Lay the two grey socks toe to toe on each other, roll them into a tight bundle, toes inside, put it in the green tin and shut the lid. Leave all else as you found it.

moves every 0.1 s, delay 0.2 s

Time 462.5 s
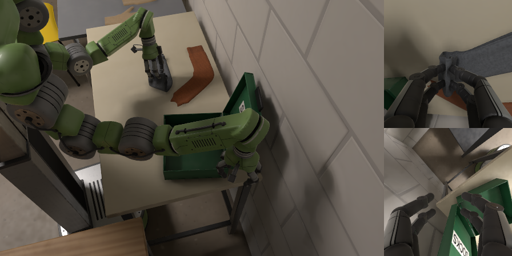C556 R532726358500600500409500541052t518466646i518534647m482534646r482466646e461691368 L459770504511593466526531592004t518508647i518489649m482489649r482508648e386724481

L504513512487493512500t501497497i500512493m500511493r500491494
L501507508492496508500t501514499i500492497m500492497r500511498
L499502504497498504500t501525500i500479498m500478498r500525499
L499498502t500525500i500474499m500475499r500527500
L499497501i500480500r500521500
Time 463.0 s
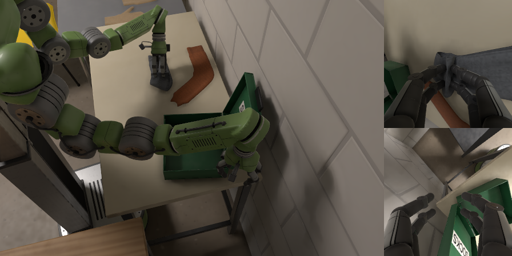C556 R532726358500600500409500541052t518466646i518534647m482534646r482466646e461691368 L461775510497582443505558582011t518514646i518488646m482487647r482512646e402717497

L499497502500500500500t500506500i500491500m500491500r500509500
L499497505t500501500i500498500m500498500r500502500
L499495507t500499500
L499491510504500500500
L499486510508500499500
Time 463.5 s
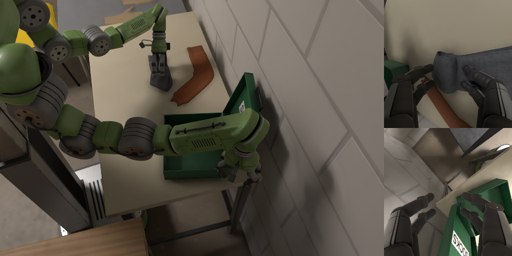C556 R532726358500600500409500541052t518466646i518534647m482534646r482466646e461691368 L461774512497582443504558582054t518535647i518465647m482465647r482535647e403716498

L498480506516502498500
L496477499523504498500t500499500i500501500m500501500r500499500
L494477487528507496500
L492480477530510495500
L489484469531513494500
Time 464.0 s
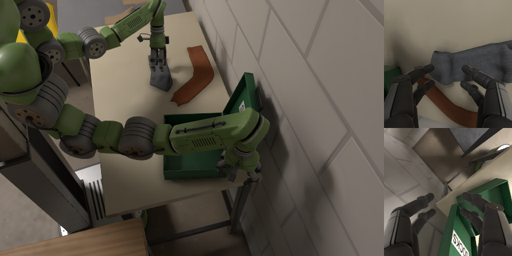C556 R532726358500600500409500541052t518466646i518534647m482534646r482466646e461690368 L460766515498594465508535593053t518534647i518465647m482465647r482534647e400714493

L488488467530514494500
L488492469527514495500
L490493474523512495500
L493496481517509497500
L495497488510505498500
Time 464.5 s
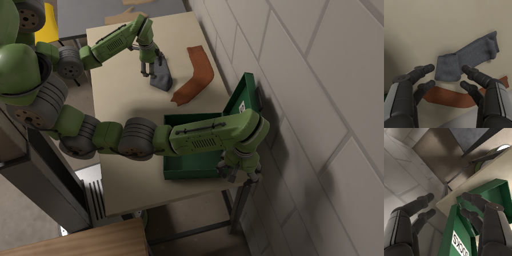C556 R532726358500600500409500541052t518466646i518534647m482534646r482466646e461690368 L455759501508598516531482593052t518534647i518466647m482466647r482534647e381720473

L497499495504502499500
hold
hold
hold
L500512500505504498500t500497500i500503500m500503500r500497500
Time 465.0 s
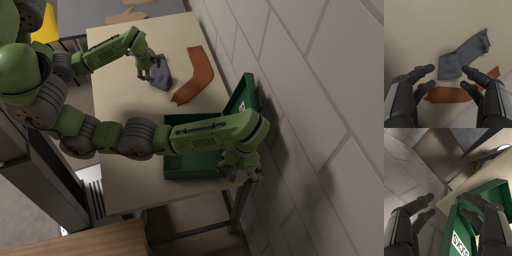C556 R532726358500600500409500541052t518466646i518534647m482534646r482466646e461691368 L454758497512595528536469588052t518534647i518466647m482466647r482534647e374722470

L502523500510507496500i500504499m500505499r500495499
L502529500512508494500t500493499i500510498m500510498r500490498
L502526501510507494500t500498500i500502500m500503500r500497500
L501524501507505496500t500501500i500499501m500499501r500502501
L501521501504503497500m500496501r500504501
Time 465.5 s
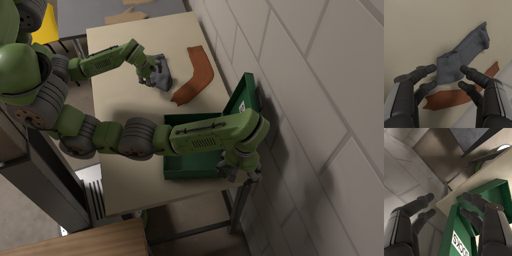C556 R532726358500600500409500541052t518466646i518534647m482534646r482466646e461691368 L455767497520590539541456580041t518529646i518472646m482472646r482528646e369727469

L501517502
L501513502501501499500t500497500i500503500m500503500r500497500
L500509502t500495500i500505500m500505500r500495500
L499507502501500499500i500505500r500495500
L499503502502500499500t500495500i500505500m500505500r500495500
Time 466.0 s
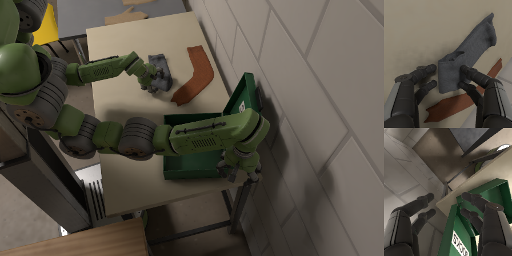C556 R532726358500600500409500541052t518466646i518534647m482534646r482466646e461691368 L457776498525587543543451576043t518530646i518470647m482471647r482529647e365730469

L499502502502500499500t500495500i500505500m500505500r500495500
L500501502502500499500t500495500i500505500m500505500r500495500
L500501502502500499500t500495500i500505500m500505500r500495500
L500501502502500499500t500495500i500505500m500505500r500495500
L500501502502500498500t500495500i500505500m500505500r500495500
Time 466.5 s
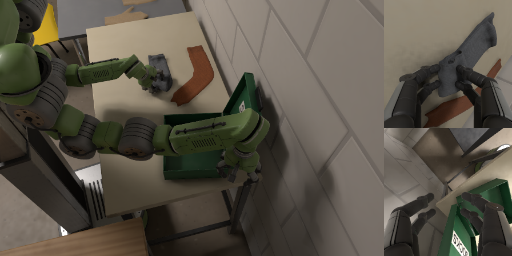C556 R532726358500600500409500541052t518466646i518534647m482534646r482466646e461691368 L457778499526585546542448574028t518522646i518478647m482478647r482522647e364731469

L500501502502500498500t500495500i500505500m500505500r500495500
L500500502t500495500i500506500m500505500r500495500
L500498503500499499500t500495500i500506500m500505500r500494500
L500495505498499498500t500495500i500506500m500506500r500494500
L500490506493498497500t500494500i500507500m500506500r500494500
